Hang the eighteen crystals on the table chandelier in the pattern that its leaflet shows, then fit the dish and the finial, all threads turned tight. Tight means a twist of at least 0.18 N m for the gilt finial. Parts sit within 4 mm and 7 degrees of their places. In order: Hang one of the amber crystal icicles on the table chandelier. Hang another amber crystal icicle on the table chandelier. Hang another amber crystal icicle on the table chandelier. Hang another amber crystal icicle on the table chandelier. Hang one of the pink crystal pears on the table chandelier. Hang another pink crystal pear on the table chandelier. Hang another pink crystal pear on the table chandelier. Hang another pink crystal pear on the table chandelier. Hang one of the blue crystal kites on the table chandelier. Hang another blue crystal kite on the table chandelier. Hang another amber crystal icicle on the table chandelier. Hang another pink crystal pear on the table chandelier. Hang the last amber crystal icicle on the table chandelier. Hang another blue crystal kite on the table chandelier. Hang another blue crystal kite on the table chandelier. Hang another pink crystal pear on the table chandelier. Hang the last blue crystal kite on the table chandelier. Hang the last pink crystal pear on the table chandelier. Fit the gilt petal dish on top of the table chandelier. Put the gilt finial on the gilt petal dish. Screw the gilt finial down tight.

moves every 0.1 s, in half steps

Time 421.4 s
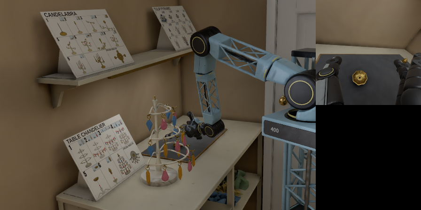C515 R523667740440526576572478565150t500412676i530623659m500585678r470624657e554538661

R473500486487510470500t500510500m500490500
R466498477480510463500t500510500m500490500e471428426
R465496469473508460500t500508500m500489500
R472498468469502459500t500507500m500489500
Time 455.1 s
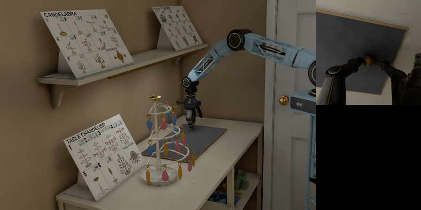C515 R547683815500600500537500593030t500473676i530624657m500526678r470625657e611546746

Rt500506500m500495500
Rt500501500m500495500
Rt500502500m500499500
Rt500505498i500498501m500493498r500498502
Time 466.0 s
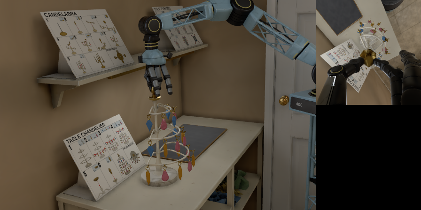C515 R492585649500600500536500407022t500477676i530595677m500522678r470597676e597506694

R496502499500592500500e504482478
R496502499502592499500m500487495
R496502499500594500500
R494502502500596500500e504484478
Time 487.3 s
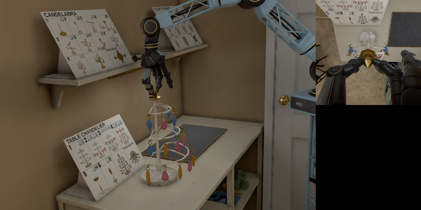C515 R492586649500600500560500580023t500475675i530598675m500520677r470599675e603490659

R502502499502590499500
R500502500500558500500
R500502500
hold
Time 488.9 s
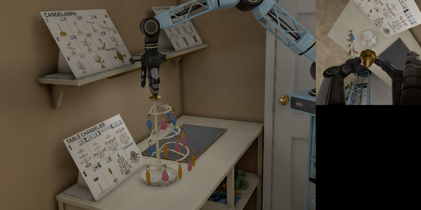C515 R491587649500600500470500595037t500468676i530611668m500529678r470614665e603491666

R500500500500404500500i500513489r500511491
R499500502500406500500r500508493
R499498498498406501500
R499500498498406501500i500508493r500502498e495512533
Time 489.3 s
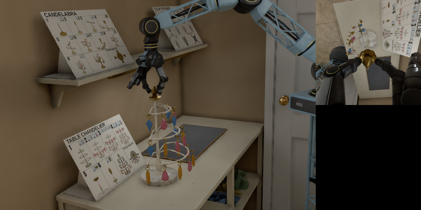C515 R491586649500600500417500555037t500468676i530619662m500529678r470624657e602493672

R500500500498404501500i500505496
R500500500500404500500i500505496r500501500
R501498498500406500500
R501500498500406500500e494514529
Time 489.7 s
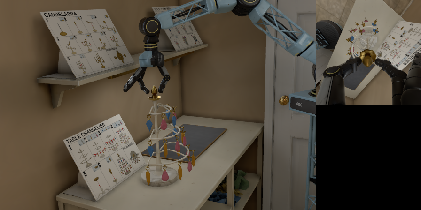C515 R491586648500600500400500490037t500468676i530624658m500529678r470625656e601496678

R500500500498406501500
R500502500498406499500
R501500498500406500500
R501500498500406500500e494518529
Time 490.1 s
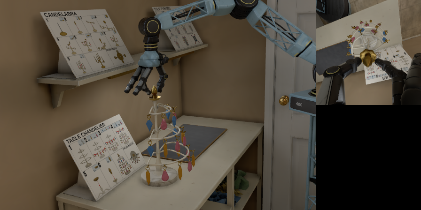C515 R491587648500600500429500430037t500468676i530623658m500529678r470625657e600499684

R502498499500406500500
R502500501498406501500
R502500499498406501500e494522529
R502500499500406500500
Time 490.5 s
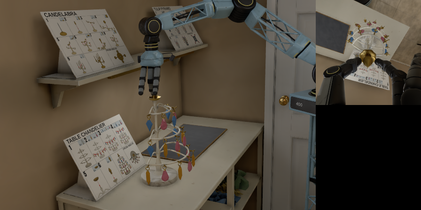C515 R492586648500600500489500401037t500468676i530623658m500529678r470625657e599502690

R501500502500408500500
R502500499500408500500
R502500499500410500500e491522526
R502500499500410500500
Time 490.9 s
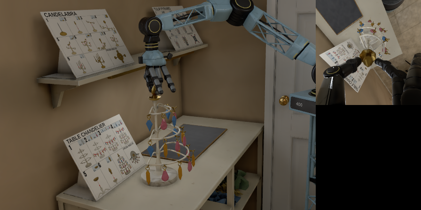C515 R492586648500600500552500415037t500468676i530623659m500529678r470625657e597506694

R501502502500410500500
R501500502498410501500
R502500501500408500500e492528523
R501500502500408500500
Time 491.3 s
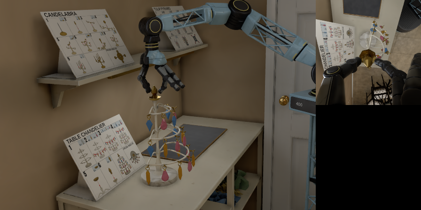C515 R492587649500600500593500464037t500468676i530623659m500529678r470625657e596511699

R498500501500416500500e484546532
R500498500500446500500
hold
R500500500500498500500
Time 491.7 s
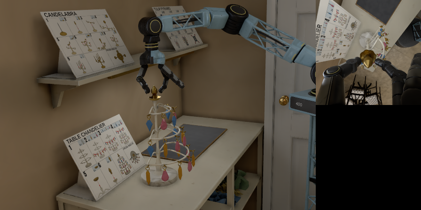C515 R492586649500600500600500496037t500468676i530623659m500529678r470625657e594517703

hold
Rt500501500m500498500
Rt500505500m500495500
hold
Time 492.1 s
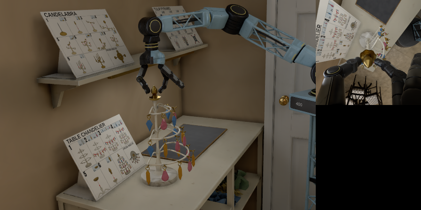C515 R492587649500600500600500496033t500470676i530623659m500526678r470625657e594517703

Rt500505500m500495500
Rt500505500m500495500
Rt500505500m500495500
Rt500505500m500501500
R500500500500502500500t500502499i500501499m500496498
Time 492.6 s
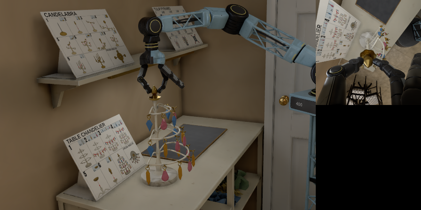C515 R492586649500600500600500495025t500475676i530623659m500523678r470625657e594517703

Rt500504498i500499501m500492497r500497502
R502502499t500506497i500494505m500487495r500493506
R502502499500506500500i500491507m500488496r500492507
R502500499500536500500t500507498i500491507r500492506e501496496
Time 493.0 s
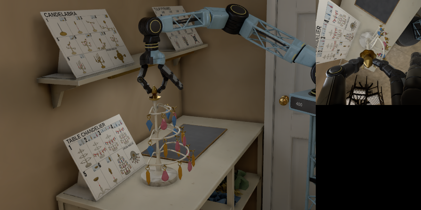C515 R492587649500600500600500491023t500475675i530616664m500521677r470618662e594517703

R501500498500570500500i500492506r500492506e508470477
R499500498500588500500i500492505r500492506
R499500498502592499500i500492505r500492505
R499500498500592500500i500493504r500492505
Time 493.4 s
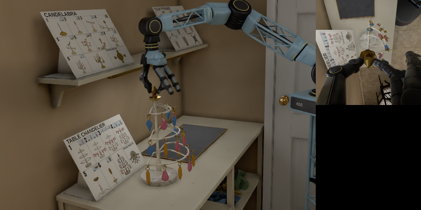C515 R492587649500600500576500435023t500476675i530607670m500522677r470608670e596511699

R499500498500590500500i500493504r500495503
R499500498500590500500i500493504r500494503
R497502497500590500500
R498500499500592500500i500496502r500495503e504482478
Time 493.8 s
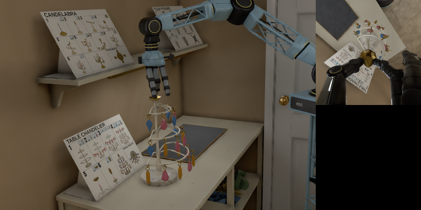C515 R492587648500600500521500402023t500476675i530600674m500522677r470601673e598505693

R498502499502592499500i500497501r500495502
R498502499502592499500
R498500499500594500500i500498501e505482476
R496502499500594500500i500497501m500489497r500497501
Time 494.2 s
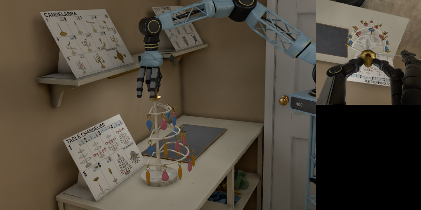C515 R492587648500600500455500410023t500475676i530597675m500521677r470597675e599502688

R496502501500594500500
R496502501502594499500e505486476
R498502501502596499500
R496502501500596500500
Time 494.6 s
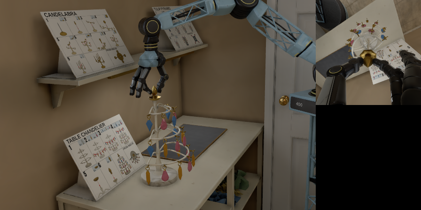C515 R491587648500600500409501458023t500475676i530594676m500521677r470595676e600498683

R499502502500594500500
R499502502500594500500e505488476
R499502502502594499500
R499502502502596499500
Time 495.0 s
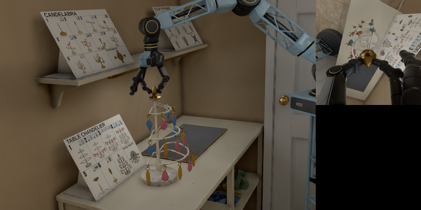C515 R491587648500600500403500524023t500475676i530594676m500520677r470595676e601496677

R499502502502596499500e503488476
R499502502502594499500
R499502502502594499500
R501502502502594499500
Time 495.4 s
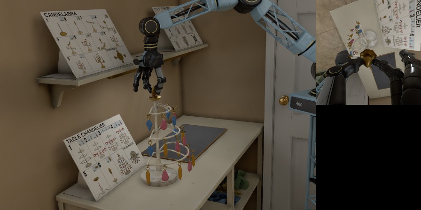C515 R491586649501600500440500580023t500474676i530594676m500520677r470595676e601493671

R501502502502596501500e507490475
R501502502502596501500
R501502502500594500500
R501502502500594500500m500492497
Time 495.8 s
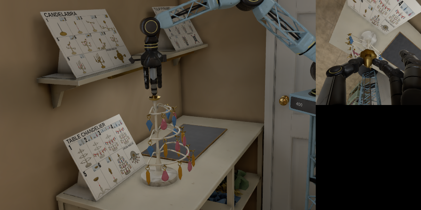C515 R491586649500600499504501600023t500474676i530594676m500520677r470595676e603491666

R501502502502594499500
R502502499502594499500e503496474
R502502499502594499500
R500502500502596499500
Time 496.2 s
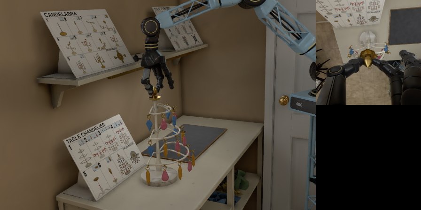C515 R492586649500600500566500575023t500475676i530594676m500521677r470595676e604490660

R500502500502590499500
R500502500502558499500
hold
R501502502
